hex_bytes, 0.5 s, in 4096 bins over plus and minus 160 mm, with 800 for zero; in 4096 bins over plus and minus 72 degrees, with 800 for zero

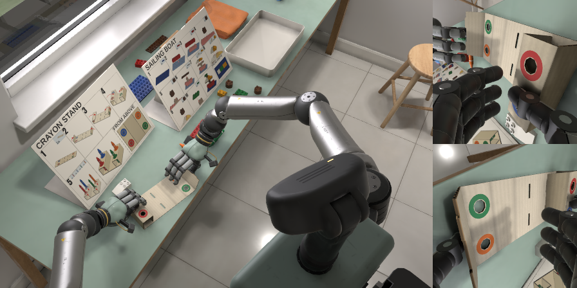R -80 1286 840, -49 73 -47, -52 -68 -51, 80, tips 0 -50 145, 23 48 147, 0 48 147, -23 48 146. L -218 1265 718, 52 55 65, -36 84 -41, 6, tips 0 13 145, 23 -11 147, 0 -11 147, -23 -11 147. Base. Camera 1336, 3 79 61, 100 -3 0

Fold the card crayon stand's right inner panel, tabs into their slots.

80296587D7788037FE4068007E37F88008008008008008008008008008017FD803800800800CFF800800800800800800800800800800800800800800800
